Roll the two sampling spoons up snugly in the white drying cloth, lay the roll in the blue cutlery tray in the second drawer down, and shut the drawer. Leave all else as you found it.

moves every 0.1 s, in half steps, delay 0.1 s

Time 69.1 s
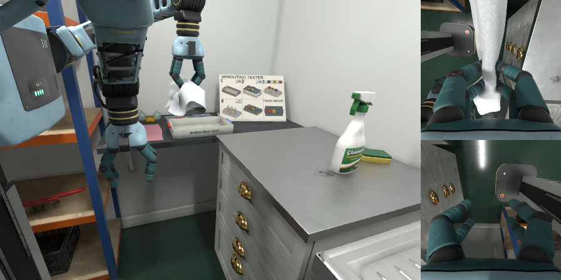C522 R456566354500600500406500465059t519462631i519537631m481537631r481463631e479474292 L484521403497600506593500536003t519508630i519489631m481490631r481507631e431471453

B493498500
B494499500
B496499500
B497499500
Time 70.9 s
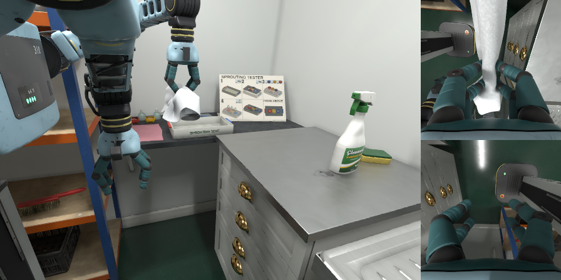C522 R453571352500600500406500465059t519462631i519537631m481537631r481463631e476479290 L481526401497600506593500536003t519508630i519489631m481490631r481507631e428475451

R497566500e503562506 L499566499e503562500
R497562500e503562503 L497562500e503560500
R497558500e501558501 L497556500e503558500
R497554500e500556500 L497552500e501556499
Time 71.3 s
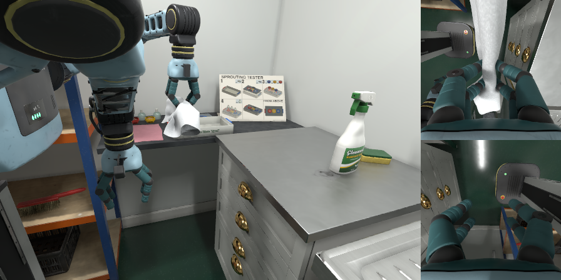C522 R453580352500600500406500465059t519462631i519537631m481537631r481463631e476488290 L482535401497600506593500536003t519508630i519489631m481490631r481507631e428485451

R497554500e500556500 L497552500e501558499
R499556499e500558500 L497554500e501558499
R499554499e500558500 L497554500e501558499
R499554499e499556499 L497554500e501556499
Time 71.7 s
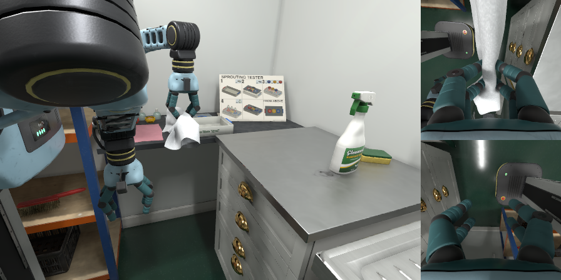C522 R453588352500600500406500465059t519462631i519537631m481537631r481463631e476497291 L481543401497600506593500536003t519508630i519489631m481490631r481507631e428493451

R497556500e500558500 L499556499e501558499
R497556500e500558500 L499554499e501558499
R499558501e501560501 L499556499e501560499
R500556500e500558500 L497554500e501558499
